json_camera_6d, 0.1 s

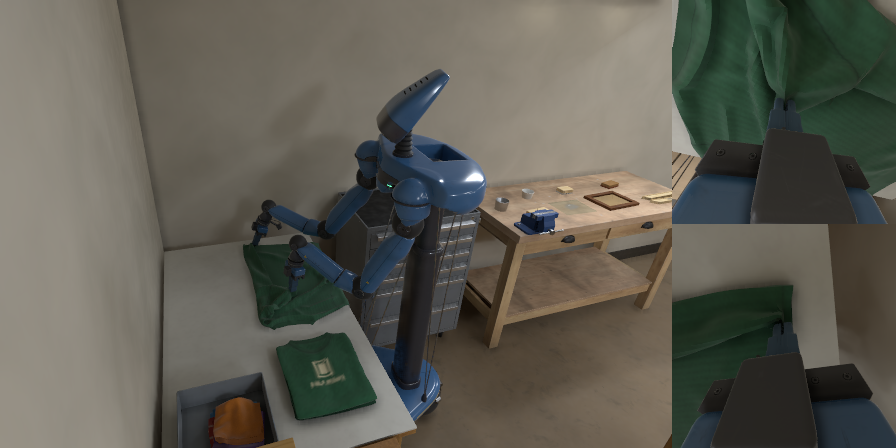R -422 95 2260, -38 81 45, -29 -56 77, 2. L -189 279 1876, -15 88 45, -54 -45 71, 4. Base. Camera 1206, 3 -88 -48
{"right": {"position": [-0.422, 0.095, 2.260], "rotation": [-0.877, -0.169, -0.450, -0.288, -0.564, 0.774], "gripper": 0.002}, "left": {"position": [-0.189, 0.279, 1.876], "rotation": [-0.830, 0.135, -0.541, -0.538, -0.449, 0.714], "gripper": 0.004}, "base": [0.000, 0.000, 0.000]}

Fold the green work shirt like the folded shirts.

{"right": {"position": [-0.422, 0.095, 2.260], "rotation": [-0.877, -0.169, -0.450, -0.288, -0.564, 0.774], "gripper": 0.003}, "left": {"position": [-0.183, 0.291, 1.888], "rotation": [-0.816, 0.190, -0.545, -0.569, -0.428, 0.702], "gripper": 0.004}, "base": [0.000, 0.000, 0.000]}
